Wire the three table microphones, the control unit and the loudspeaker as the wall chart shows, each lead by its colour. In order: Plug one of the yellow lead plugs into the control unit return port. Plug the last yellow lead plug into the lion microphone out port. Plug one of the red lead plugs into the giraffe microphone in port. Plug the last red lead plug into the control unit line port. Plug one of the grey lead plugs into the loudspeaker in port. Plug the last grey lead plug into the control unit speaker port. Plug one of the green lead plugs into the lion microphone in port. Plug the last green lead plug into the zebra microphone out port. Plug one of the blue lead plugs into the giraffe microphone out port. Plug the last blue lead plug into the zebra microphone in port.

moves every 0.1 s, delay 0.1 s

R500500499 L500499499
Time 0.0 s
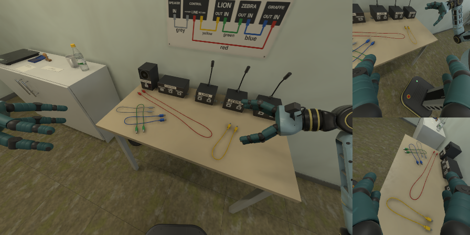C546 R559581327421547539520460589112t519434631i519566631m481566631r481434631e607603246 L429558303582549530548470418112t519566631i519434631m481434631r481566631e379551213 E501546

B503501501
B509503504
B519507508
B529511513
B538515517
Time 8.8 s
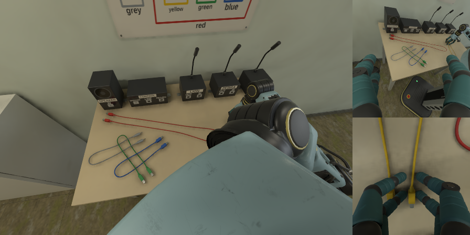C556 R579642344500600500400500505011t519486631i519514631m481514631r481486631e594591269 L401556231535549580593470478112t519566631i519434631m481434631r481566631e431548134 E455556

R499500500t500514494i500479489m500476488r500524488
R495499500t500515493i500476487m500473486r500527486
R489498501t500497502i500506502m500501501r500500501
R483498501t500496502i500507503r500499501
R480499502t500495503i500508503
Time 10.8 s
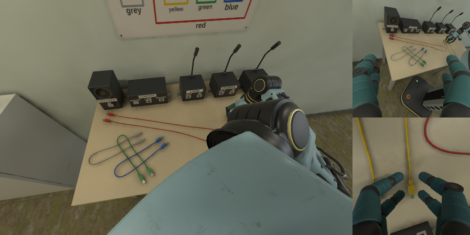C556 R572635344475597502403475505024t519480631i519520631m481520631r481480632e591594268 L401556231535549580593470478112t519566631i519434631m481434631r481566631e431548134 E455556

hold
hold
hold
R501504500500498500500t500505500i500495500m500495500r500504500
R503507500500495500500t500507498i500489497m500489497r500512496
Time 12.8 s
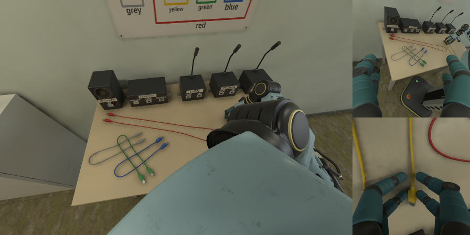C556 R570641344472596499404472496014t519485631i519515631m481516631r481485631e591595269 L401556231535549580593470478112t519566631i519434631m481434631r481566631e431548134 E455556

R493502500501500488500
R494502500501500486500
R495502500501500486500
R496502500500500487500m500499499
R497501500500500489500
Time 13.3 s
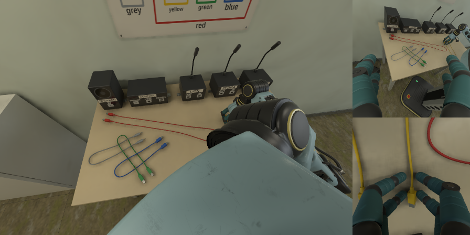C556 R568642344491600500401491496014t519485631i519515631m481516632r481484631e592593270 L401556231535549580593470478112t519566631i519434631m481434631r481566631e431548134 E455556

R498501500500500493500m500498499
R499500500
R500500500500500499500m500499500
Rt500505500i500495500m500495500r500505500
hold
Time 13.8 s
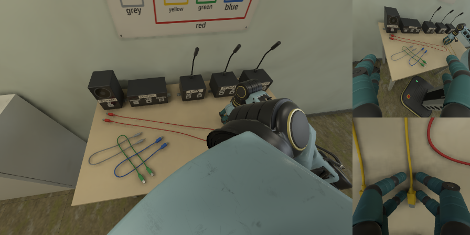C556 R568642343499600500400499496014t519485631i519515631m481516631r481484631e593593272 L401556231535549580593470478112t519566631i519434631m481434631r481566631e431548133 E455556

Rt500505500m500499500r500501500
Rt500505500i500495500m500500499r500499499
Rt500505500i500495500r500499499
Rt500505500i500495500
Rt500506500i500495500
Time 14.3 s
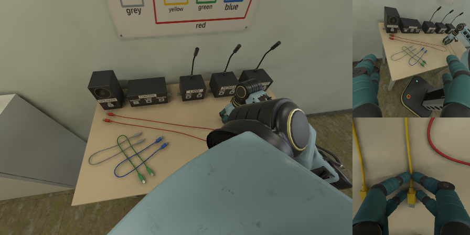C556 R568642343499600500400499496000t519492632i519509631m481515631r481484631e593593272 L401556231535549580593470478112t519566631i519434631m481434631r481566631e431548133 E455556

Rt500507499i500494499
Rt500507499i500493499
Rt500509496i500488495m500492497r500508497
Rt500520489i500471483m500474488r500526488
Rt500530479i500458467m500461474r500539474
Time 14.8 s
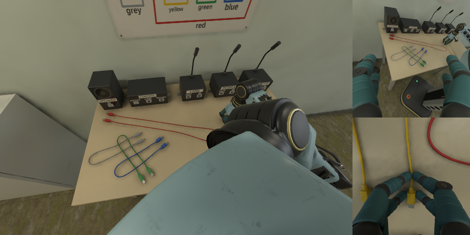C556 R568642343499600500400499496000t519494633i519509633m481514630r481486630e593593272 L401556231535549580593470478112t519566631i519434631m481434631r481566631e431548134 E455556

Rt500532476i500456462m500459470r500541470
R500499500
R500497500
R500491500
R500486500
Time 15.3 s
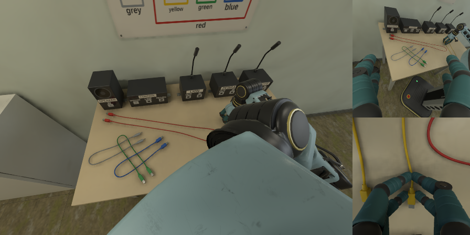C556 R567642343499600500400499496000t519495632i519506632m481512630r481488630e593593272 L401556231535549580593470478112t519566631i519434631m481434631r481566631e431548133 E455556

R500480500
R500478500
R501483500t500530478i500458464
hold
hold
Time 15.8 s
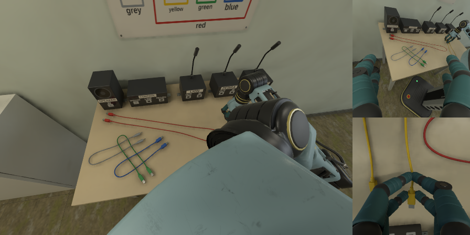C556 R568634343499600500400499496000t519496631i519506631m481512630r481488630e594592273 L401556231535549580593470478112t519566631i519434631m481434631r481566631e431548134 E455556

hold
R490500506502500500500
R479500511504499501500
R464500519507499501500
R454499524509498502500
R447499528511498502500
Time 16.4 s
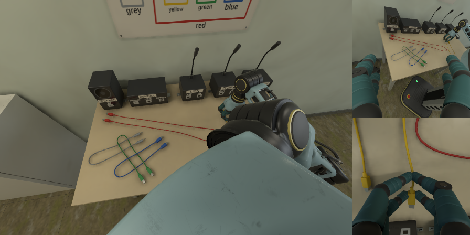C556 R562634346498600504400499495000t519496631i519506631m481513630r481488630e594593276 L401556231535549580593470478112t519566631i519434631m481434631r481566631e431548134 E455556

R445499529512498502500e488513533
R444499530513498502500
R444499530513498503500
R444499529512498503500
R444499525510498502500
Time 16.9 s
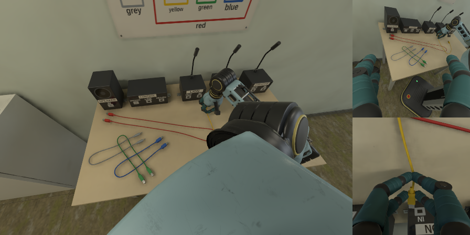C556 R539634359497598520400498492000t519496631i519506631m481513630r481488630e589598291 L401556231535549580593470478112t519566631i519434631m481434631r481566631e431548133 E455556

R443498515505498500500
R442497504500498499500
R442497491493498497500
R441497481488498496500e460499550
R441496476484498494500r500539471e456493552
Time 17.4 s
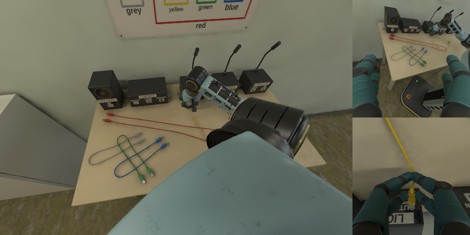C556 R515633364497597525401500489000t519496631i519506631m481513630r481488630e578600310 L401556231535549580593470478112t519566631i519434631m481434631r481566631e431548133 E455556

R443496475484498494500e453488550
R447498479484498494500e451489542
R452501485486498495500e452490532
R463505495489498496500e461490524
R476507504493498498500e474489517
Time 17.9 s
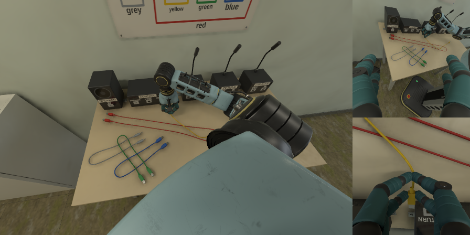C556 R492633354507600504401507486000t519496631i519506631m481513630r481488630e559596329 L401556231535549580593470478112t519566631i519434631m481434631r481566631e432548133 E455556

R489506507e488492510
R496503505498499501500
hold
hold
hold
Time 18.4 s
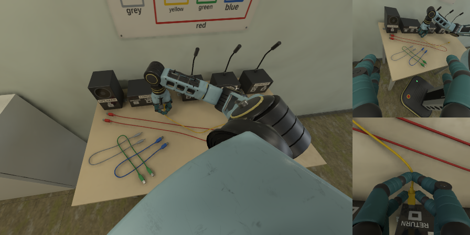C556 R485635356509600497402508484000t519496631i519506631m481513630r481488630e552594334 L401556231535549580593470478112t519566631i519434631m481434631r481566631e432548133 E455556

R500500500
R499500503e499497503
R498500505e498494505
R498500506e498493506
R497500506e498493506
R497500506e497493506
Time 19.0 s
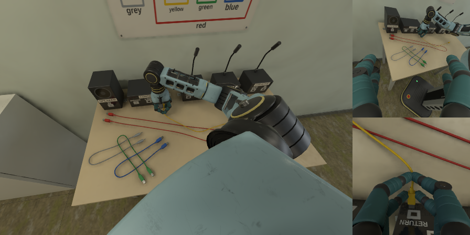C556 R484635357509600497402508484000t519496631i519506631m481513630r481488630e551592335 L401556231535549580593470478112t519566631i519434631m481434631r481566631e432548133 E455556

R497499506e497493506
R497499506e497493505
R498500506500501501500e498494504
R499500507
R499500507
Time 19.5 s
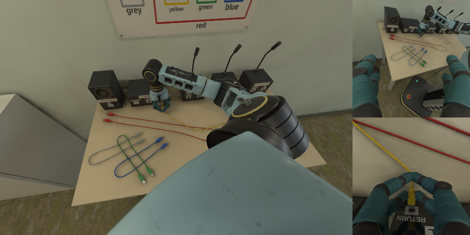C556 R483635360509600497402508484000t519497631i519506631m481513630r481488630e550589337 L401556231535549580593470478112t519566631i519434631m481434631r481566631e432548133 E455556

R500499507
R499499506
R500499506
R500500507
R500500508
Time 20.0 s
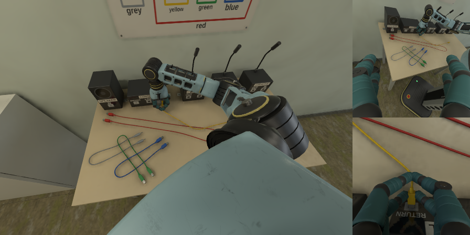C556 R482635363508600497401507485000t519497631i519506631m481513630r481488630e549589338 L401556231535549580593470478112t519566631i519434631m481434631r481566631e432548133 E455556

R499500509
R499499509
R499499510
hold
R500501508
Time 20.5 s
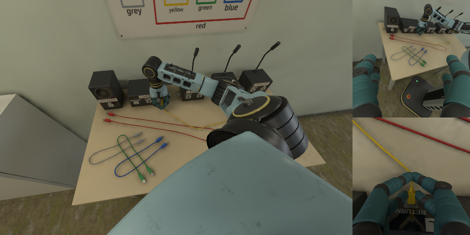C556 R482635365508600497401508485000t519497631i519506631m481512630r481488630e548589339 L401556232535549580593470478112t519566631i519434631m481434631r481566631e431548134 E455556

hold
hold
hold
R501500501500500500500
R501500498t500529479i500459464r500539471
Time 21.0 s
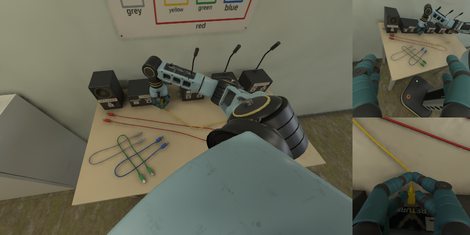C556 R482635366508600497401507485000t519497631i519506631m481512630r481488630e548588339 L401556232535549580593470478112t519566631i519434631m481434631r481566631e431548134 E455556

R501500497t500520487i500468477m500468481r500531481
Rt500501496i500491493m500488494r500511495
Rt500487500i500510499m500504500r500496500
Rt500486501i500512500m500506501r500494501
Rt500489501r500494501
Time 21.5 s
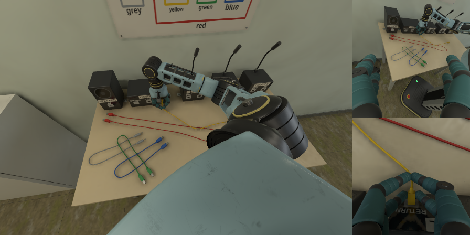C556 R482635364508600497401508485001t519490630i519508630m481515630r481486630e548588338 L401556231535549580593470478112t519566631i519434631m481434631r481566631e432548133 E455556

Rm500504501r500495501
Rm500501500r500498500
R501498499t500498500i500504500m500502500r500498500
R503490497
R506481494501502500500e509490505
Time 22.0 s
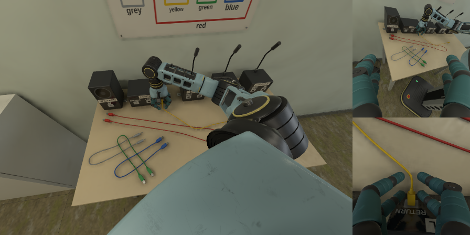C556 R482635364508600497401508485021t519481631i519518631m481519631r481481631e548589338 L401556231535549580593470478112t519566631i519434631m481434631r481566631e432548133 E455556

R516477494504506501500e522484506
R527480494506510502500e535481503
R538488498508515503500
R545495500510518504500
R549500502511520504500
